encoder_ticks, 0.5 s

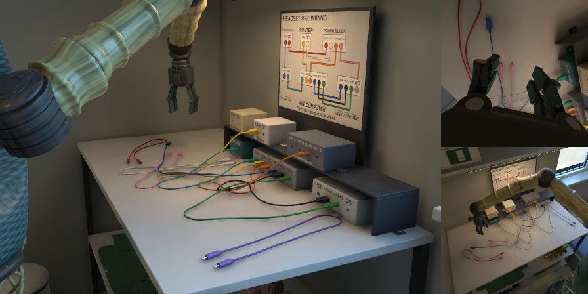R joints 123 14 39 72 -45 -65 32, 919 -95 166, 5 0 -100, 5 -100 0, 66. Torso joints 559. Camera -560 -874 464, 89 38 -26, 39 -92 -1
3442,2208,2495,2871,1532,1310,2408,66,559

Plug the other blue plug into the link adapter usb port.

3335,2106,2544,2700,1526,1291,2255,66,559
